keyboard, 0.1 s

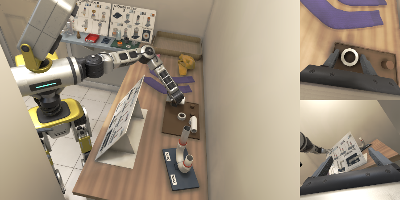R -372 787 550, 97 -26 3, 14 41 -90, 110. L 248 900 1003, 11 78 62, 98 0 -17, 65. Base. Camera 923, 6 67 74, 100 -10 0

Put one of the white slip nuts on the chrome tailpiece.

-
